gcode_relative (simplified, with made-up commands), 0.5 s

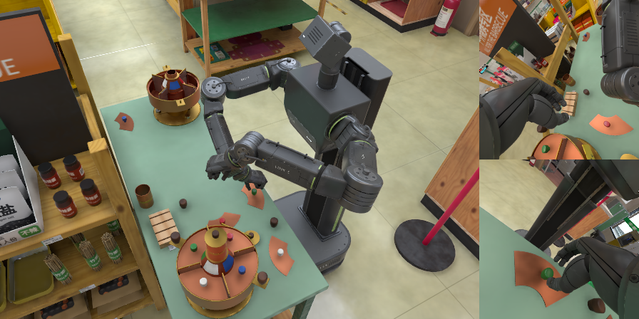R 327 27 53, 0 0 -100, -100 9 0, 30, tips 13 18 104, 20 61 105, 5 60 105, -9 34 55, -18 34 49. L 510 123 313, 0 0 -100, -69 72 0, 10, tips 12 -28 104, 20 -51 105, 6 -51 105, -9 -34 56, -19 -34 49. Base. Camera 775 791 1170, -30 -61 -74, -90 44 1

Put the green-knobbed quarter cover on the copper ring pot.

T1 G91 G1 X0.4 Y1.2 Z-20.7 A0.4 B-0.1 C0.0 S30.0
T2 G91 G1 X0.0 Y0.0 Z0.0 A0.0 B0.0 C0.0 S10.5
